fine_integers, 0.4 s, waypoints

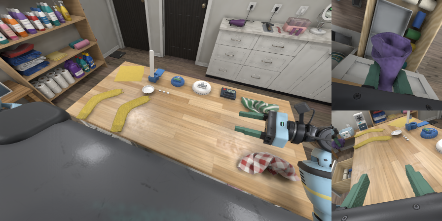R 464 -143 1017, 17 92 -34, 98 -18 -2, 68. L 188 469 880, 0 0 -100, -7 100 0, 21. Base. Head 22 52. Camera 139 28 1384, 57 23 -79, 38 -93 0
46356,-14272,101688,-16230,-13330,-11180,6832,18766,46857,87988,-1109,31348,5,2150,0,0,0,3844,9069

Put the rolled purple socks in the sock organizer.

46373,-14254,101678,-16232,-13329,-11175,6832,13658,47686,74364,78,31355,91,1974,1,-5,1,3838,9070
